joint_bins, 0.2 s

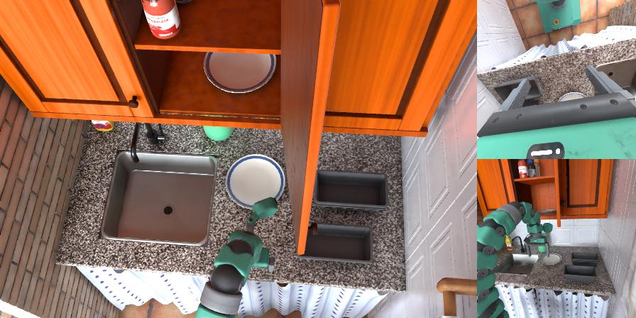R joints 15 -1 1 17 -1 38 -16, 357 -97 296, 0 0 -100, 0 100 0, 110. Torso joints 183. Camera -39 -207 1844, 43 10 -90, 10 -99 -7

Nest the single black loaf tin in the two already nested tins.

132 125 128 134 131 120 139 162 128
